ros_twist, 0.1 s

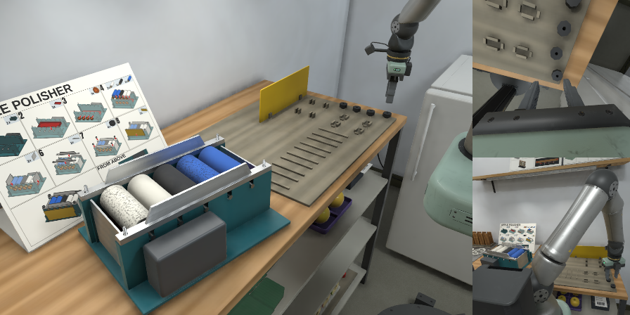R 383 -314 910, 0 0 -100, 36 -93 0, 44. Base. Camera 41 946 1408, 52 -68 -52, -79 -61 0

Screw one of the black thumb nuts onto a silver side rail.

twist: {linear: {x: -0.001, y: -0.036, z: -0.085}, angular: {x: 0.00, y: 0.00, z: 0.00}}
gripper: {position: 0.044}
cmd_vel: {linear: {x: 0.000, y: 0.000}, angular: {z: 0.00}}
